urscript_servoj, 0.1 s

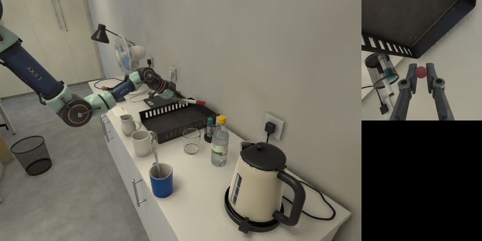R joints -14 17 87 -13 -58 -120, 601 107 165, 74 -1 -67, 46 73 50, 15. Torso joints 326. Base. Camera 148 -705 596, 41 76 -51, 87 -50 -4
servoj([-0.2508, 0.2968, 1.5264, -0.2356, -1.0137, -2.0966])
rq_move(214)
set_torso([0.326])
set_base([0.000, 0.000, 0.0000])

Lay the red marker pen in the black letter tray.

servoj([-0.2835, 0.2704, 1.4412, -0.2961, -0.8732, -2.3774])
rq_move(255)
set_base([0.000, 0.000, 0.0001])
